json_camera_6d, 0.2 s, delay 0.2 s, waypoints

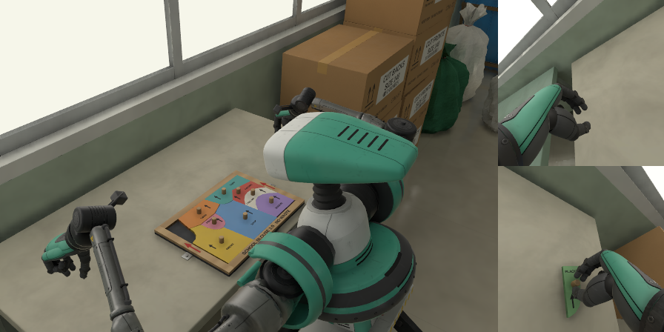R 126 -114 1720, -2 83 56, -48 -49 72, 16, tips 15 31 124, 23 61 126, 6 62 125, -10 40 66, -21 39 59. L -387 234 1012, 0 84 55, 93 20 -30, 22, tips 15 -29 125, 24 -66 126, 6 -66 125, -10 -40 66, -22 -39 60. Base. Camera 891, 1 -83 -55
{"right": {"position": [0.126, -0.114, 1.720], "rotation": [-0.875, 0.257, -0.410, -0.484, -0.493, 0.723], "gripper": 0.016, "thumb": [0.015, 0.031, 0.124], "index": [0.023, 0.061, 0.126], "middle": [0.006, 0.062, 0.125], "ring": [-0.010, 0.040, 0.066], "little": [-0.021, 0.039, 0.059]}, "left": {"position": [-0.387, 0.234, 1.012], "rotation": [0.362, -0.510, 0.780, 0.932, 0.202, -0.300], "gripper": 0.022, "thumb": [0.015, -0.029, 0.125], "index": [0.024, -0.066, 0.126], "middle": [0.006, -0.066, 0.125], "ring": [-0.010, -0.040, 0.066], "little": [-0.022, -0.039, 0.060]}, "base": [0.000, 0.000, 0.000]}

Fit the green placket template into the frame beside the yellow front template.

{"right": {"position": [0.126, -0.108, 1.725], "rotation": [-0.879, 0.252, -0.404, -0.476, -0.495, 0.727], "gripper": 0.004, "thumb": [0.015, 0.035, 0.124], "index": [0.024, 0.053, 0.125], "middle": [0.006, 0.055, 0.125], "ring": [-0.010, 0.041, 0.065], "little": [-0.021, 0.039, 0.059]}, "left": {"position": [-0.388, 0.235, 1.012], "rotation": [0.366, -0.512, 0.777, 0.931, 0.206, -0.303], "gripper": 0.022, "thumb": [0.015, -0.029, 0.125], "index": [0.024, -0.066, 0.126], "middle": [0.006, -0.066, 0.125], "ring": [-0.010, -0.040, 0.066], "little": [-0.021, -0.039, 0.059]}, "base": [-0.001, 0.001, 0.000]}
